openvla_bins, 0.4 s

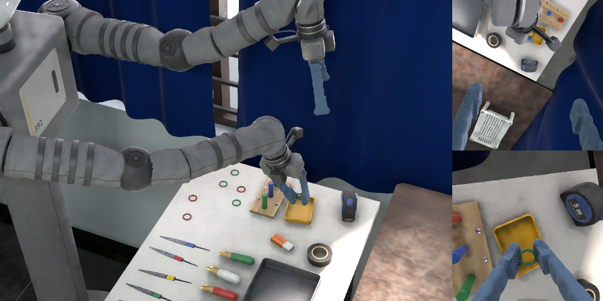R 188 122 1950, 37 63 68, 86 6 -51, 17. L 222 -135 1748, 21 78 59, 11 -62 78, 124. Camera 1458, -2 -74 -67

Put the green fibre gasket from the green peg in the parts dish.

130 132 132 128 128 128 34 128 128 128 128 128 128 255
